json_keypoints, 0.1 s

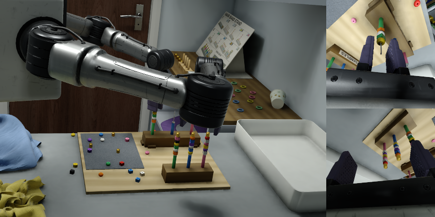R 491 -199 246, 0 0 -100, -70 71 0, 94. L 491 128 166, 0 0 -100, 82 57 0, 24. Base. Camera -179 -1295 831, 41 82 -39, 91 -40 11
{"right": {"points": [490.3, -199.3, 366.4, 530.9, -240.0, 246.6, 450.8, -158.9, 246.1]}, "left": {"points": [491.5, 127.9, 286.1, 509.4, 139.9, 166.1, 473.3, 115.1, 166.2]}, "base": [0.0, 0.0, 0.000]}

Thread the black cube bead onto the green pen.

{"right": {"points": [490.4, -199.1, 366.5, 531.1, -239.8, 246.8, 450.9, -158.8, 246.2]}, "left": {"points": [484.4, 126.1, 314.9, 502.1, 138.4, 194.8, 466.3, 113.1, 194.9]}, "base": [0.0, -0.1, 0.000]}
